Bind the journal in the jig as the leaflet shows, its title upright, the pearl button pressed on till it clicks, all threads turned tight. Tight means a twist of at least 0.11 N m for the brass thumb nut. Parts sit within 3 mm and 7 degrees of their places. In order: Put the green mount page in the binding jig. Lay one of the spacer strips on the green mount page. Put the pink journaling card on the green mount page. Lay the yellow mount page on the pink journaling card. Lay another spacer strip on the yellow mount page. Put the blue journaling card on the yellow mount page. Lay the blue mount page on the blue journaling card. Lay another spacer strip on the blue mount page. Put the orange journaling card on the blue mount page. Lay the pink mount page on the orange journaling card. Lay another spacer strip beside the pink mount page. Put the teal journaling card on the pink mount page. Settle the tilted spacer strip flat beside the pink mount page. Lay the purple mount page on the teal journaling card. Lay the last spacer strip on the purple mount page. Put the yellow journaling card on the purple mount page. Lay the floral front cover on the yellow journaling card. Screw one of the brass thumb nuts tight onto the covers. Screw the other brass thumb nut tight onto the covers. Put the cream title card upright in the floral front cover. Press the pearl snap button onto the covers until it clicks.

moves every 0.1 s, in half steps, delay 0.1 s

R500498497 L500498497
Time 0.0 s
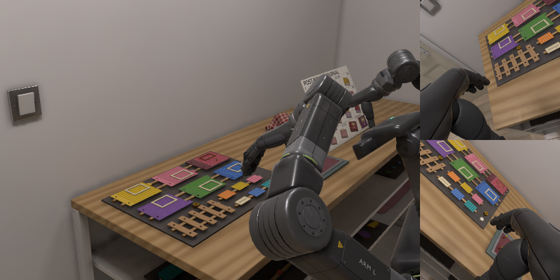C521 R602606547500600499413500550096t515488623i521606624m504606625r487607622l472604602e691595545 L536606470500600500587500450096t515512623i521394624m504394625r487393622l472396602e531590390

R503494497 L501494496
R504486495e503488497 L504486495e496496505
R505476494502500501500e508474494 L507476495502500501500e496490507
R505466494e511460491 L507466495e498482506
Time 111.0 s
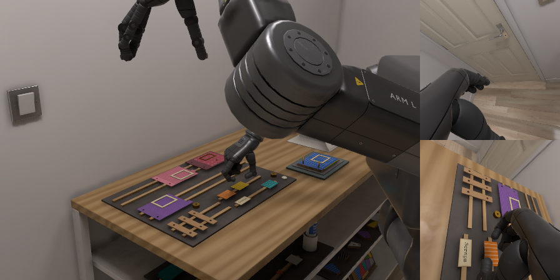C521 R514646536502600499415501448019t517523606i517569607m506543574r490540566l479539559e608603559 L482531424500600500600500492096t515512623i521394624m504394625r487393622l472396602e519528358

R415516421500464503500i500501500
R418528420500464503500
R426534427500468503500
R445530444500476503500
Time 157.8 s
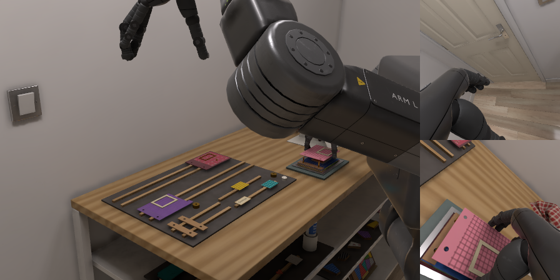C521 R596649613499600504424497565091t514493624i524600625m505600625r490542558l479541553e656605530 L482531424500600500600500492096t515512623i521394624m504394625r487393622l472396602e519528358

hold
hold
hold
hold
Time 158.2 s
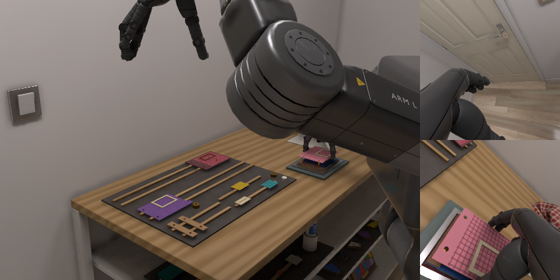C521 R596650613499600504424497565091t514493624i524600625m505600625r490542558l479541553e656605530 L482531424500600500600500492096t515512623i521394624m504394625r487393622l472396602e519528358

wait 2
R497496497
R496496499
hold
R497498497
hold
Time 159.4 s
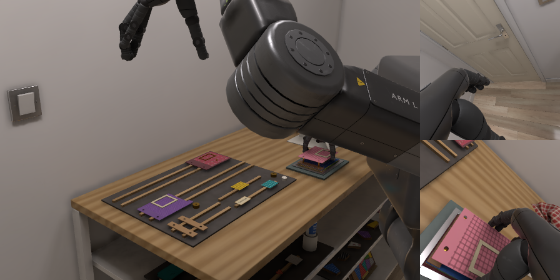C521 R595651612499600504423497564091t515493624i523599625m506600625r490542558l479541553e656605530 L482531424500600500600500492096t515512623i521394624m504394625r487393622l472396602e519528358

R498512499
R498516499
R498516499
R498516499t500506501i500496501m500497500
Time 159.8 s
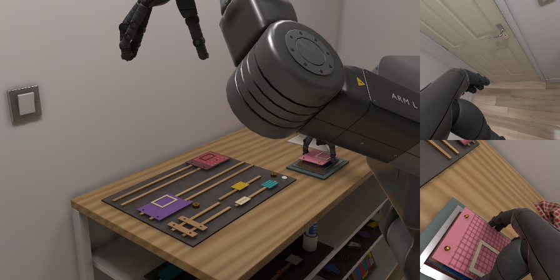C521 R596654612499600504423497564091t515493624i523599625m506600625r490542558l479541553e655606530 L482531424500600500600500492096t515512623i521394624m504394625r487393622l472396602e519528358

Rt500502500i500499500m500499500
R497502497t500499500i500501500m500501500
Rt500499500i500502500m500502500
Rt500498500i500502500m500502500
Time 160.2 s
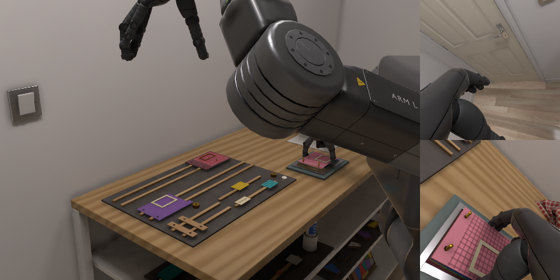C521 R595656612499600504423497564094t515492623i524601625m506601625r490542558l479541553e655607530 L482531424500600500600500492096t515512623i521394624m504394625r487393622l472396602e519528358

Rt500498500i500502500m500503500
R498498499t500495499i500504499m500505500r500500501l500500501
Rr500498503l500500503
Rt500498500r500497504
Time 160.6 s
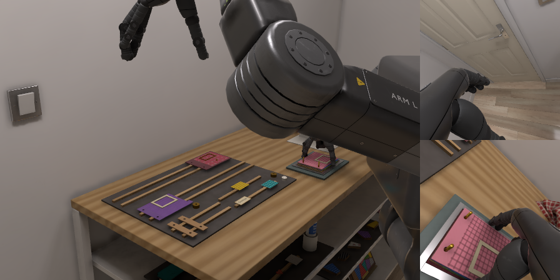C521 R595656612499600504423497564096t515487623i524605625m506605625r490542559l478541554e654607530 L482531424500600500600500492096t515512623i521394624m504394625r487393622l472396602e519528358

Rr500498503l500500503
Rt500502501r500500502
Rr500500502l500500502
R498496499r500500502
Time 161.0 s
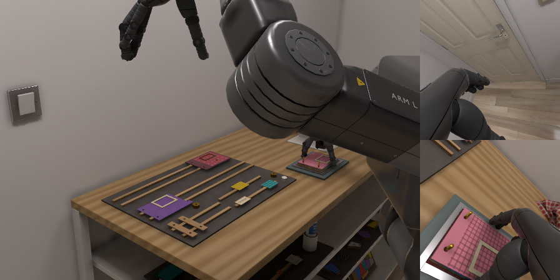C521 R595656612499600504423497564096t515488623i524606624m506606625r490539563l478540557e654607530 L482531424500600500600500492096t515512623i521394624m504394625r487393622l472396602e519528358

R498488499r500500502
R498478499l501499501
R498464499r500501501
R498454499r500501501
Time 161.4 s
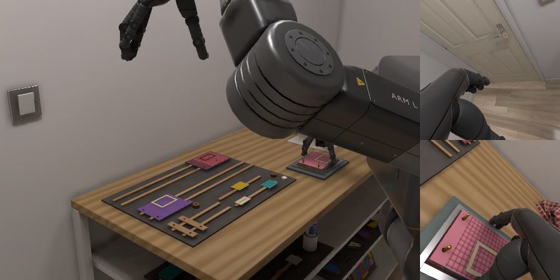C521 R595652612499600504423497564096t515488623i524606624m506606625r490539565l479540559e655606530 L482531424500600500600500492096t515512623i521394624m504394625r487393622l472396602e519528358

R498458499l500499501
R497472497
R497484497
hold
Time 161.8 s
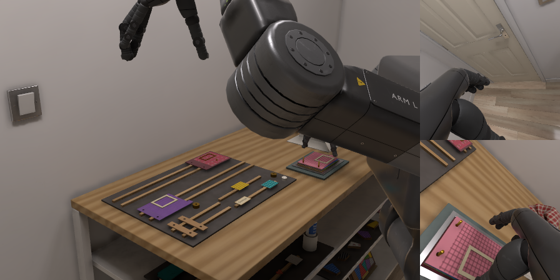C521 R595646612499600504423497564096t515488623i524606624m506606625r490540566l479539560e657603531 L482531424500600500600500492096t515512623i521394624m504394625r487393622l472396602e519528358

hold
R498498499
hold
Ri499500500m499493500
Ri496500500m498467494
Ri493500500m499445473
Ri493500500m501450457
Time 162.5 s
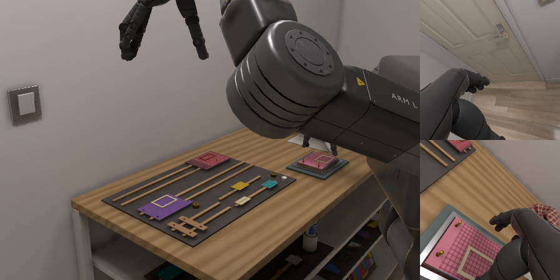C521 R595646612499600504423497564091t515488623i521606624m505582622r490540566l479539560e657603531 L482531424500600500600500492096t515512623i521394624m504394625r487393622l472396602e519528358

Rm502474462
Rm501492479
hold
Rm500500495
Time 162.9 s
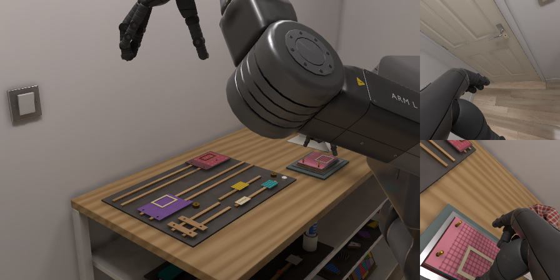C521 R595646612499600504423497564071t515488623i515604624m506543579r490540566l479539560e657603531 L482531424500600500600500492096t515512623i521394624m504394625r487393622l472396602e519528358

R495498496t501502501i500497501
R485498487502494501500t500508501i499492501
R471496472500488500500t500512501i500488501m500500499
R450496451500480500500t500513501i500491500
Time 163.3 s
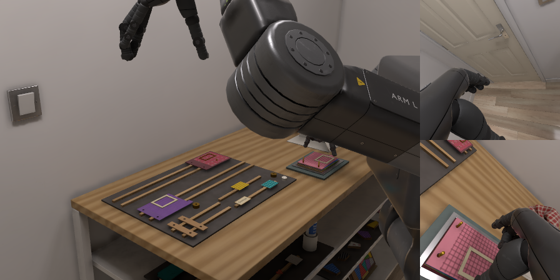C521 R593646610499600504421496561060t515494624i515595627m506544575r490540566l479539560e657604531 L482531424500600500600500492096t515512623i521394624m504394625r487393622l472396602e519528358

R430494434500472500500i500495498
R418494423500468500500i500493490
R414496419498466499500t500501497i501489483
R414498419498464499500t500505493i501490484
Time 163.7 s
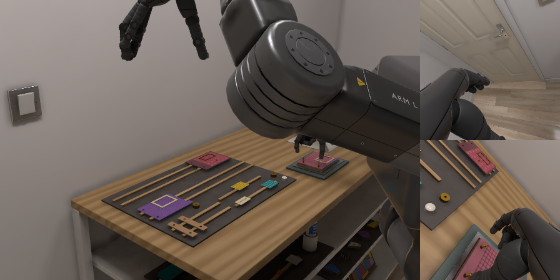C521 R579645597498600504411497545045t515504625i515584620m506544574r490540566l479539560e656605531 L482531424500600500600500492096t515512623i521394624m504394625r487393622l472396602e519528358

R415498421498464499500t500510485i501491491
R415498421497466500500t500510484i500497498
R417498419497466500500t501510489i501496500
R414496416499466502500t501508496i500499500
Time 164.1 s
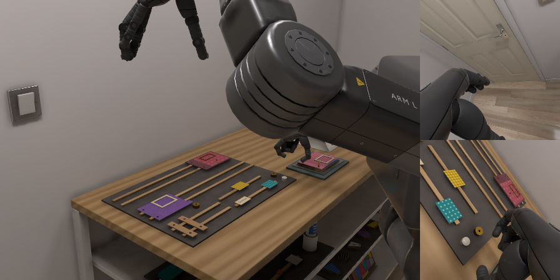C521 R562645580498600503402498521029t516515609i516574608m506544574r490540566l479539560e651605536 L482531424500600500600500492096t515512623i521394624m504394625r487393622l472396602e519528358

R415498418500466500500t500500501i501496499m500500499r500500499l500500499
R414498419498464499500t500500499i500498500m500499500r500500501
R415498421498464499500t500503499i500498500m500499500r500500501
R417496419500466500500t500501498m500500501l501500500
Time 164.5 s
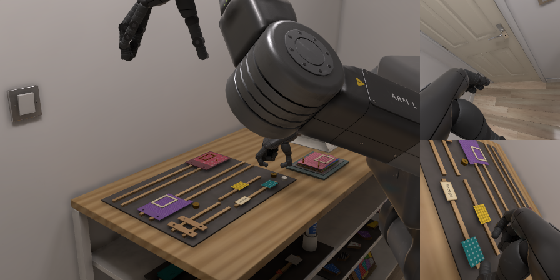C521 R544645563499600502400499495023t516519607i517571608m506543574r490540566l478539559e641606545 L482531424500600500600500492096t515512623i521394624m504394625r487393622l472396602e519528358

R417498419499466502500t500502499i500497499m500501498r500500498l501500499
R417498419497466500500t500502500i500499500m500501500r500500499l500500501
R415498418497466500500t500502500i500499500l500501500
R414496419500466500500i500501500m500500501r500500501l500500501
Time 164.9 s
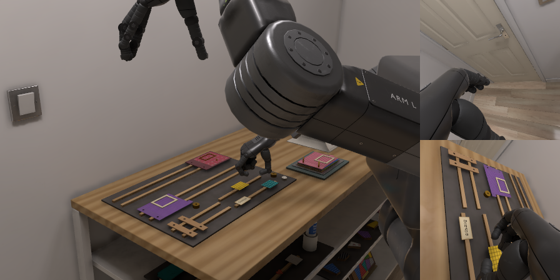C521 R527645546499600501404499471020t516522606i517569607m506544574r490540565l479539559e624605555 L482531424500600500600500492096t515512623i521394624m504394625r487393622l472396602e519528358

R414496419500466500500t501501500i500501500
R417498419499466502500e391514509
R417500419497466500500e390530486
R415508418497466500500e389540469
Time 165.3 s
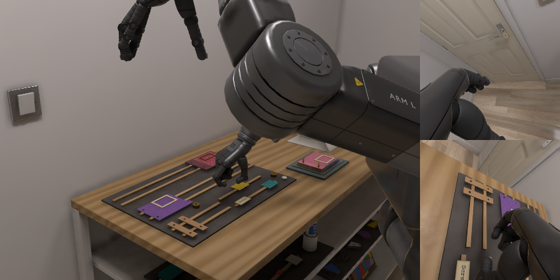C521 R510646530500600501415500448019t517523606i517570607m506544574r490540566l479539560e602607557 L482531424500600500600500492096t515512623i521394624m504394625r487393622l472396602e519528358

R415516418499466502500
R422528422500468500500
R430534428500470500500
R447530445499478502500
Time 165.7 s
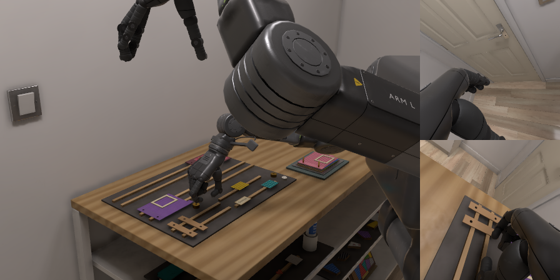C521 R493650513501600500430501429019t517524606i517570607m506544574r490540566l479539560e579614548 L481531424500600500600500492096t515512623i521394624m504394625r487393622l472396602e519528358

R466518463499486502500
R486506483500494503500
R497500492
hold
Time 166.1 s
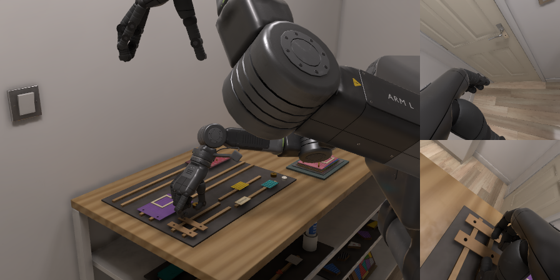C521 R486654507500600500436500423019t517524606i517570607m506544574r490540566l479539560e574615543 L481531424500600500600500492096t515512623i521394624m504394625r487393622l472396602e519528358

R501498498500500500500
hold
R501498498
R504504495
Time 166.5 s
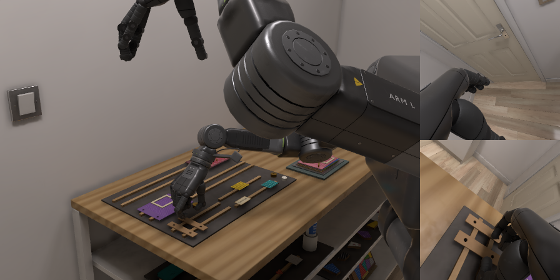C521 R486654507500600500437500423019t517524606i517570607m506544574r490540566l479539560e574615543 L481531424500600500600500492096t515512623i521394624m504394625r487393622l472396602e519528358

R507512492
R505518491
R504522493
R503520497
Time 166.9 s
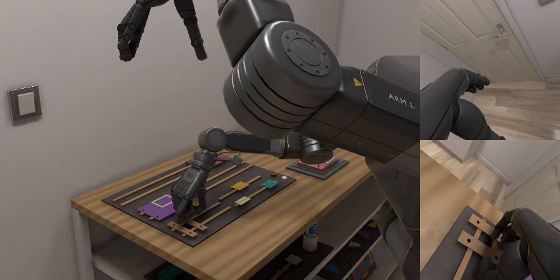C521 R487658506500600500436500423019t517524606i517570607m506544574r490540566l479539560e574616542 L482531424500600500600500492096t515512623i521394624m504394625r487393622l472396602e519528358

R501516498
R501508498
hold
hold
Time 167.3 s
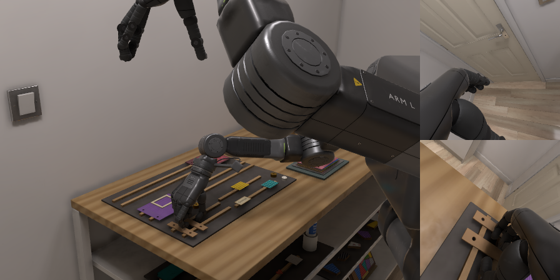C521 R487661506500600500436500423019t517524606i517570607m506544574r490540566l479539560e575617542 L481531424500600500600500492096t515512623i521394624m504394625r487393622l472396602e519528358

Rt500505500i500495500
Rt500511500i501489501
Rt500511500i501488501
Ri501495500
Rt500500499
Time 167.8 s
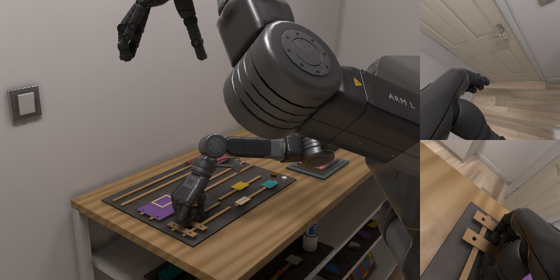C521 R487661505500600500436500423007t517531608i518562609m506544574r490540566l479539560e575617542 L481531424500600500600500492096t515512623i521394624m504394625r487393622l472396602e519528358

Rt500497498i501496497m500500498r500501498l500500499
Ri501495497m500500497r500500497l501500497
Rt501502498i501494498m500500497r500500497
Ri500496499m500500497r500500497l501501497
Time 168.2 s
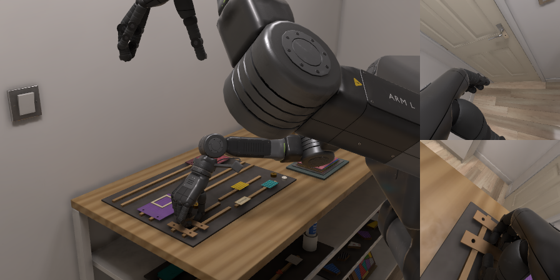C521 R487661506500600500436500423009t517528606i519560607m506544572r490540564l479539558e575617542 L481531424500600500600500492096t515512623i521394624m504394625r487393622l472396602e519528358

R503494497m500500497r500500497
R501488498m500500497r500500497l500500498
R501480498m500500497r500500497l500500498
R501470498m500500497l500500498
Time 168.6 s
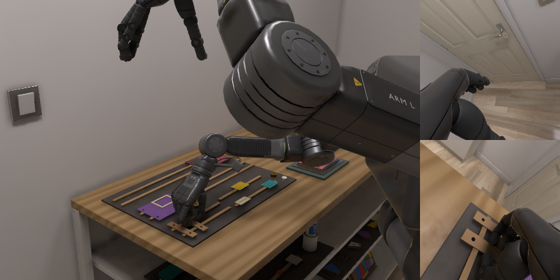C521 R487659505500600500436500423007t518530607i518561609m506544568r490540560l479539555e575617542 L481531424500600500600500492096t515512623i521394624m504394625r487393622l472396602e519528358

R501462498
R503466500m500501498r500501499l500501499
hold
R501494498
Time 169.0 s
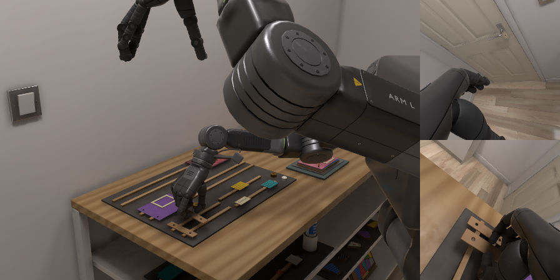C521 R487653506500600500436500423008t518530607i518561609m506545565r490541559l479540553e574615544 L481531424500600500600500492096t515512623i521394624m504394625r487393622l472396602e519528358

Rt499502498r499501499l500501499
hold
hold
hold
